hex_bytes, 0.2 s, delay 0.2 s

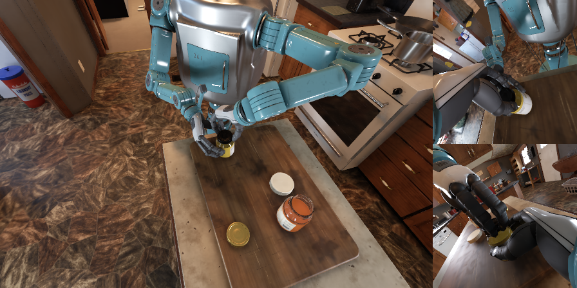R 36 511 406, 89 34 -31, -34 1 -94, 52, tips 18 14 124, 20 81 125, 3 80 125. L 44 465 410, 0 100 0, 75 0 -66, 38, tips 16 -20 124, 22 -71 125, 5 -76 126. Camera 576, 2 79 62, 100 -2 0

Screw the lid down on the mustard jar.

8068067FD8047FA7F96828047E88007FE81C8017FD8168038008008008008008008B180481C8018037E48017FF7EC801
